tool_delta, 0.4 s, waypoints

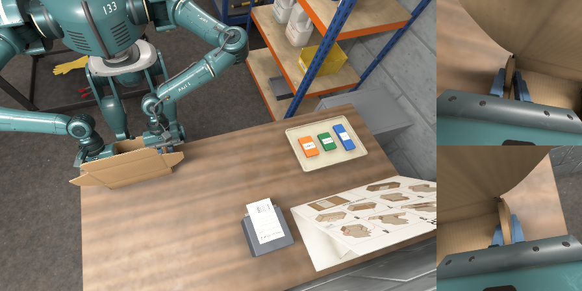R -352 754 245, 15 85 -51, -96 0 -29, 9. L -155 734 304, 15 82 -55, -96 -2 -29, 19. Base. Camera 1623, 2 89 45, 100 -2 0

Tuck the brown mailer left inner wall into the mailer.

R499502506500504500491 L501496503502499501489 B500500500
